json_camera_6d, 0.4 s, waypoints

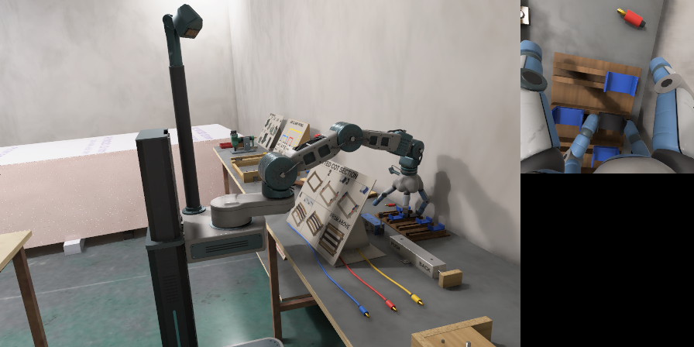R 581 142 1500, 9 91 41, 92 9 -39, 150, tips 0 -119 142, 93 0 158, 0 51 158, -32 0 158. Base. Camera 597, -7 -97 -25
{"arm": {"position": [0.581, 0.142, 1.500], "rotation": [0.389, -0.408, 0.826, 0.917, 0.085, -0.390], "gripper": 0.150, "thumb": [0.000, -0.119, 0.142], "index": [0.093, 0.000, 0.158], "middle": [0.000, 0.051, 0.158], "ring": [-0.032, 0.000, 0.158]}, "base": [0.000, 0.000, 0.000]}

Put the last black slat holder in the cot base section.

{"arm": {"position": [0.579, 0.120, 1.495], "rotation": [0.390, -0.409, 0.825, 0.917, 0.085, -0.391], "gripper": 0.135, "thumb": [0.000, -0.119, 0.143], "index": [0.093, 0.000, 0.158], "middle": [0.000, 0.032, 0.154], "ring": [-0.020, 0.000, 0.153]}, "base": [0.000, 0.000, 0.000]}
